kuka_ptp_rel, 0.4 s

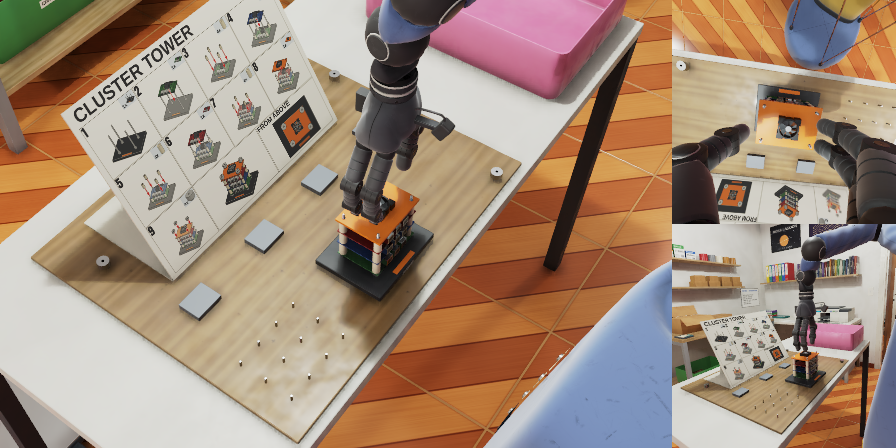R joints 126 29 -109 131 -67 22 78, 546 -55 163, -1 2 -100, -40 91 2, 86, tips 0 -57 177, 15 52 178, -15 52 178. Torso joints 554. Camera -79 463 1088, 51 -35 -78, -57 -82 0

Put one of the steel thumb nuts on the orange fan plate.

PTP_REL {A1 2.11, A2 5.92, A3 -3.11, A4 1.44, A5 -0.82, A6 0.62, A7 -28.62}
GRIP(57.2)
SET_thumb({thumb_x 0.0, thumb_y 12.1, thumb_z 0.1})
SET_index({index_x 0.0, index_y -14.5, index_z -0.1})
SET_middle({middle_x 0.0, middle_y -14.2, middle_z 0.0})
